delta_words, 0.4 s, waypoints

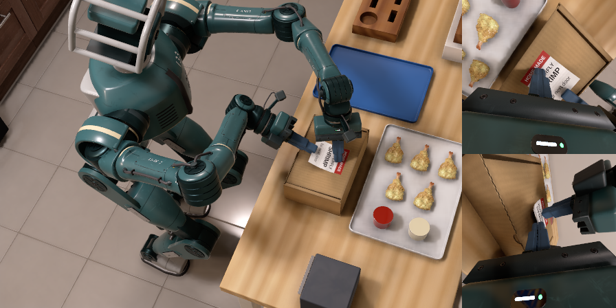R 48 1468 891, 84 42 -36, 39 -91 -16, 0. L 113 1474 867, 2 95 -30, -100 1 -3, 0. Base. Camera 1563, -9 85 52, 99 11 0

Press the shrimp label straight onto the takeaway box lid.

R up 3 tipaway 0 open 13 L down 3 tipaway 0
